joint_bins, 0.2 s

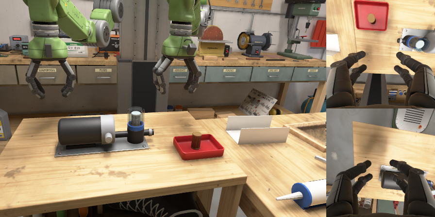R joints 25 -11 60 70 105 165 -20, 449 -365 128, 0 0 -100, -18 98 0, 41, tips 18 -29 147, 18 29 147, -18 29 146, -18 -29 147. L joints -28 1 69 42 123 144 -117, 500 -23 148, 1 -1 -100, 4 -100 1, 70, tips 19 43 146, 18 -43 147, -18 -43 147, -18 43 146. Torso joints 810. Base. Camera 1134 -247 348, -89 27 -37, 26 96 6

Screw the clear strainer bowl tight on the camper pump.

128 128 128 128 128 128 128 84 128 128 128 128 128 128 128 128 128 128 128 128 136 110 142 133 124 133 116 142 128 128 128 128 128 128 128 128 128 128 128 128 128 128 128 128
